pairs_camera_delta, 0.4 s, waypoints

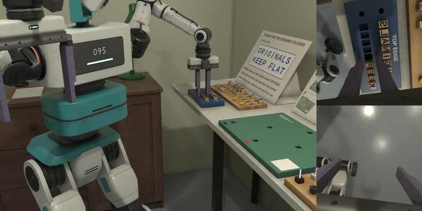R -233 -1 670, 3 94 33, -70 26 -67, 128. L 200 -53 1537, 3 94 33, 98 -9 17, 30. Base. Camera 500, -3 -94 -33

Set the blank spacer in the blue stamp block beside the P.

R: position x=+0 y=+0 z=-1 | L: position x=+7 y=-20 z=+1 | base forward=+0 left=+0 turn_left=+0.0
